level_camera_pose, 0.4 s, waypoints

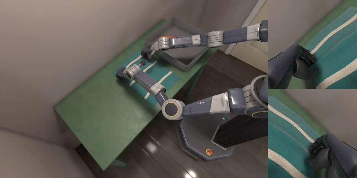R 24 870 732, -2 100 2, -77 -3 64, 19, tips 14 30 125, 21 65 125, 4 63 126, -12 63 122, -28 64 109. L -128 870 571, -3 100 2, 67 4 -74, 16, tips 15 -30 125, 21 -61 126, 4 -62 125, -13 -63 121, -28 -65 109. Base. Camera 1707, -7 87 48, 100 8 0
R506718433498600502423497564019t500500500i500500500m500500500r500500500l500500500 L468717393497600502567504426016t500500500i500500500m500500500r500500500l500500500 B500500500

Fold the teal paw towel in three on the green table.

R507718432498600502423497564005t500508500i500493501m500491500r500492500l500491500 L469718392497600502567503426000t500492500i500510500m500508500r500508500l500510500
